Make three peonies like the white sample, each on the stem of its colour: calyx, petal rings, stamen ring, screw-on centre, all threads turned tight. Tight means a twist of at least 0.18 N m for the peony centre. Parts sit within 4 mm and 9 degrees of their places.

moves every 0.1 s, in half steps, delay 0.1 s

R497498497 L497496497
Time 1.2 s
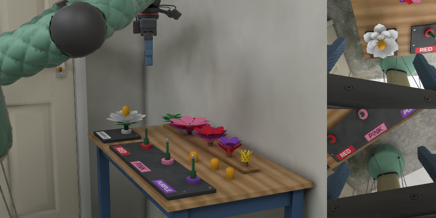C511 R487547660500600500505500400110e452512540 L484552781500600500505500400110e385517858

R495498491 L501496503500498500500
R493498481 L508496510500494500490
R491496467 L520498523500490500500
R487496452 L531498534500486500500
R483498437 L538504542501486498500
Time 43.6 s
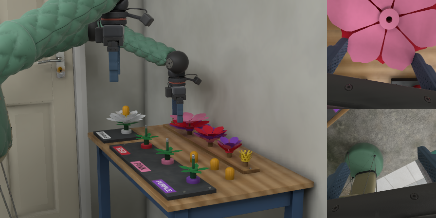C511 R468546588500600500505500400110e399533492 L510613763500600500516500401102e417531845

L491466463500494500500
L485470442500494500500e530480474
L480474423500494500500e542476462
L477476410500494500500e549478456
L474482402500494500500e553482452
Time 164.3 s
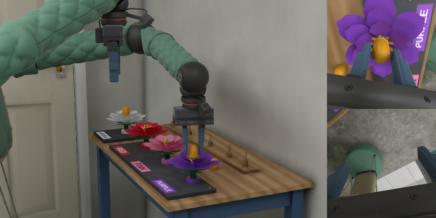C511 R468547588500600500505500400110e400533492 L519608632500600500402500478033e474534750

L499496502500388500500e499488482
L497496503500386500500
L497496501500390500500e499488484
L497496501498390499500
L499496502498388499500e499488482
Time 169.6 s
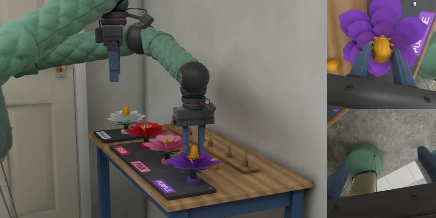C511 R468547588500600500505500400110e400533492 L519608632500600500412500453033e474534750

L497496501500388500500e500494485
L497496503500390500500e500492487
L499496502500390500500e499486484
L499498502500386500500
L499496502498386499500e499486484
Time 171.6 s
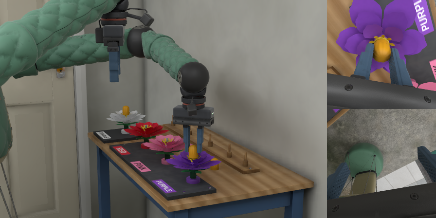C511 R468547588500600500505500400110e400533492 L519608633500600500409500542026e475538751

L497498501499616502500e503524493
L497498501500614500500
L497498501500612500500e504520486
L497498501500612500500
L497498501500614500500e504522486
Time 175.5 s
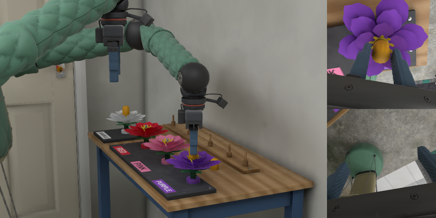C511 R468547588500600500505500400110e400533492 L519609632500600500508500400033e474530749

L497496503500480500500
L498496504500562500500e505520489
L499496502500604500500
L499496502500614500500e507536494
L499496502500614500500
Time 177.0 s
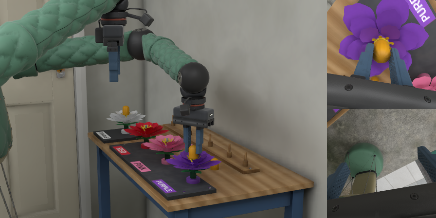C511 R468547588500600500505500400110e400533492 L519609632500600500429500570026e475541751

L499496502500614500500e504520486
L499496502500614500500
L499496502500610500500e502520490
L499496502500614500500
L499496502500614500500e502518490
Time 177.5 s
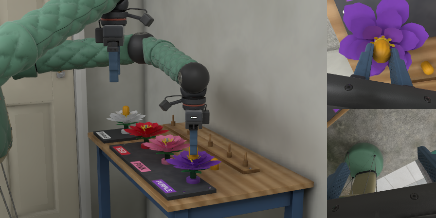C511 R468547588500600500505500400110e400533492 L519609632500600500514500599026e475544751

L499496502500614500500
L499496502500604500500e502510486
L499496502500566500500
L499496502500526500500
hold
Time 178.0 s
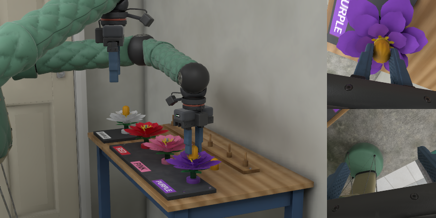C511 R468547588500600500505500400110e400533492 L519609632500600500582500557026e476545751

hold
L497496501500456500510
L497496501500414500507e502502486
L497496501500398500500
L497496501500396500500e501500487
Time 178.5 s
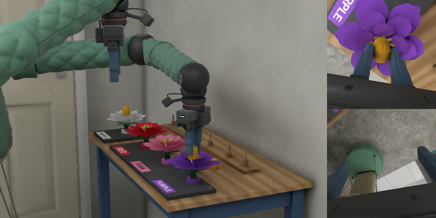C511 R468546588500600500505500400110e400533492 L519609632500600500554500584035e476545751

L497498501500396500500
L497496501500398500500e501498489
L497498503500398500500
L498496504500396500500e501496489
L499498502500396500500
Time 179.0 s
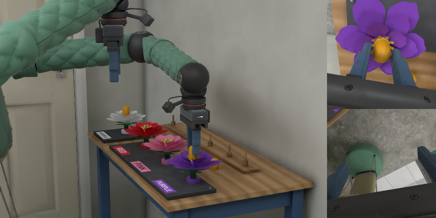C511 R468547588500600500505500400110e400533492 L519609632500600500453500588033e475542751

L497496501500396500500e501494483
L497496501500398500500
L497496501500396500500
L497498501500398500500e501500487
L497498503500398500500
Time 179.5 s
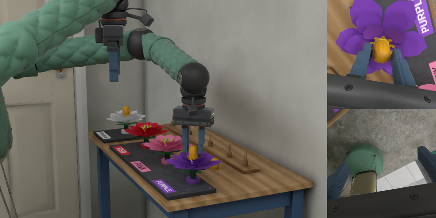C511 R468547588500600500505500400110e400533492 L519609632500600500402500521033e475540751

L499496502500398500500e500492485
L499496502500398500500
L499494502500398500500e500492485
L497496503500396500500
L497496501500396500500e500492485
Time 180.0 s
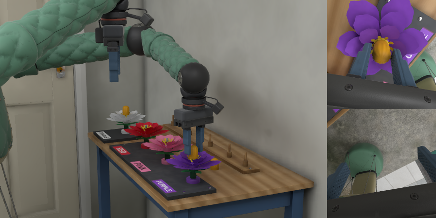C511 R468547588500600500505500400110e400533492 L519609632500600500425500433033e475536750

L497498501500396500500
L499496502500396500500e500494485
L498496504500396500500e500492487
L497496503498396499500
L497498501498412499484e500494485
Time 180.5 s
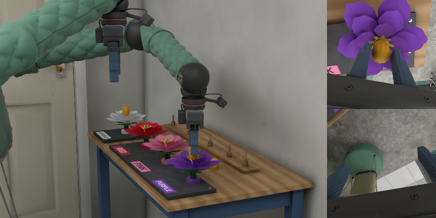C511 R468547588500600500505500400110e400533492 L519609632500600500512500401033e474531749

L499496502500484500500
L499494502500566500500e505522489
L497498501500604500500
L497498501500612500500e506530492
L497498501500614500500
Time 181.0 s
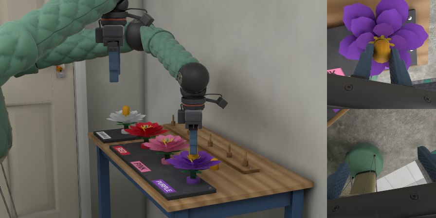C511 R468547588500600500505500400110e400533492 L519609632500600500485500401026e474531749

L497498501500614500500e506532492
L497498501500612500500
L497498501500614500500e505530494
L497498501500612500500e505524489
L497498501500612500500
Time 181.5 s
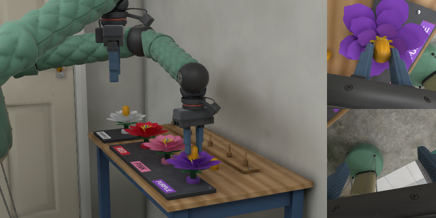C511 R468546588500600500505500400110e400533492 L519609632500600500404500473026e475537751

L497498501500614500500e504528491
L497498501500612500500e504520486
L497498501500612500500
L497498501500610500500e504522486
L497498501500612500500
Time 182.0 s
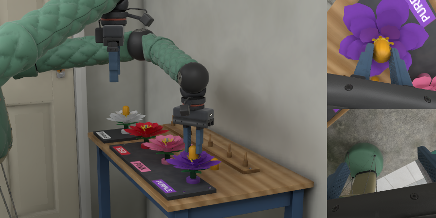C511 R468547588500600500505500400110e400533492 L519609632500600500421500562026e475540751

L497498501500614500500e504520486
L497498501500614500500
L497498501500612500500e505520485
L497498501500612500500
L497498501500612500500e503520488
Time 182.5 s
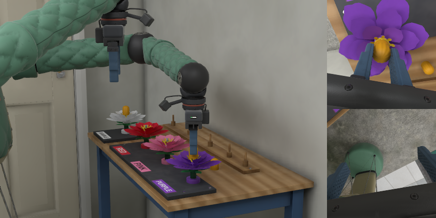C511 R468546588500600500505500400110e400533492 L519609632500600500514500599026e475543751

L497498501500614500500
L497498501500604500500e503514484
L497498501500564500500
L497498501500524500500
hold
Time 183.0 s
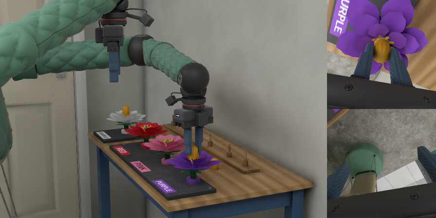C511 R468547588500600500505500400110e400534492 L519609632500600500582500558026e475545752

hold
L497498501500454500510
L497498501500408500507e503500484
L497498501500390500500
L499496502500392500500
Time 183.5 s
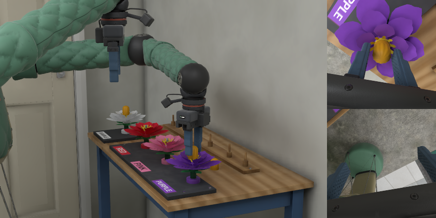C511 R468546588500600500505500400110e400533492 L519609632500600500551500586036e476545751

L498498504500388500500e501500487
L498496504500390500500
L497494501500392500500e501498487
L497498501500390500500
L499496502500388500500e501492483
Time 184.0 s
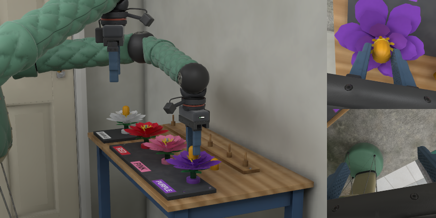C511 R468546588500600500505500400110e400533492 L519609632500600500454500589033e475543751

L497498503500388500500
L497494501500390500500e501492483
L497496501500390500500
L499496502500390500500e501494483
L497498503500388500500
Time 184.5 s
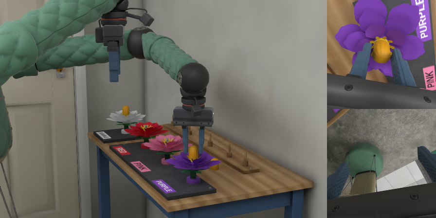C511 R468547588500600500505500400110e400533492 L519609632500600500400500507033e475539751

L499496502500388500500e501494483
L499498502500390500500
L497496501500390500500e500494485
L497496503500390500500
L499496502498390499500e500490485
